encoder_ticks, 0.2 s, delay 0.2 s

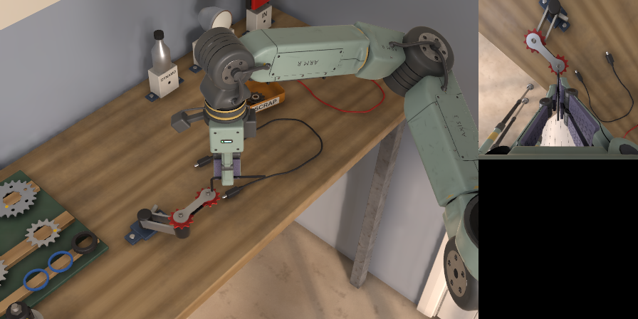R joints 60 108 -69 104 -67 105 25, 666 -35 131, 0 0 -100, 43 -90 0, 3. Torso joints 548. Camera 360 633 940, 27 -63 -72, -92 -39 0
2735,3275,1268,3231,1290,3247,2332,3,548

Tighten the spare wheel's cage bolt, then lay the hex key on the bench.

2724,3272,1257,3221,1282,3243,2329,0,548
